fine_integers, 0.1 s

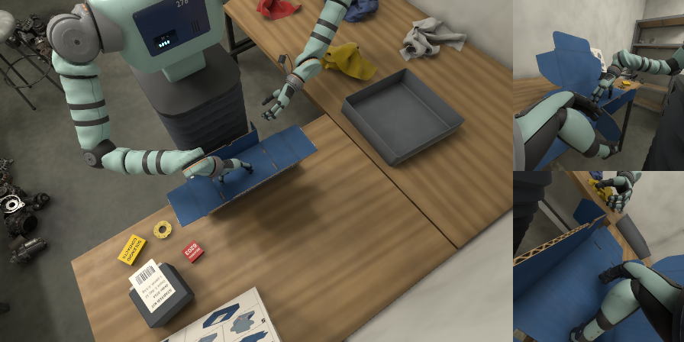R 371 -41 853, 9 1 -100, 11 99 2, 81, tips 14 -9 102, 18 90 104, 3 90 105. L 243 163 925, -35 -73 -59, -85 52 -13, 47, tips 13 -10 104, 17 -69 105, 3 -69 105. Base. Camera 791 -159 1710, -41 19 -89, 53 84 -6
37139,-4102,85265,1754,30450,261,8060,1358,-937,10206,1757,8958,10399,339,8989,10509,24292,16289,92528,10542,-20382,6951,4660,1258,-964,10439,1749,-6888,10536,334,-6881,10481,0,0,0

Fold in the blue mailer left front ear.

37215,-4261,84158,1765,30475,75,7168,1304,-553,10209,1755,8951,10402,335,8276,10711,24386,15778,92390,9780,-22089,6826,4976,1258,-792,10439,1746,-7014,10536,335,-7048,10482,0,-12,0
